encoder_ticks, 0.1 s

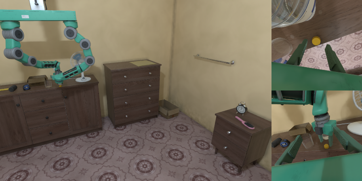R joints -81 -48 25 90 63 84 87, 268 -14 973, 98 16 -9, 16 -99 0, 104. L joints -36 -16 58 36 152 94 153, 367 -28 839, 0 0 -100, -58 -82 0, 57. Torso joints 462. Base. Camera -1794 -190 1499, 87 -34 -37, -37 -93 -1
1131,1504,2335,3075,2768,3008,3041,104,1641,1865,2707,2463,3774,3116,3784,57,462,0,0,2048

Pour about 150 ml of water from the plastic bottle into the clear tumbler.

1132,1503,2335,3076,2770,3007,3041,104,1642,1868,2702,2461,3779,3110,3781,57,462,0,0,2048
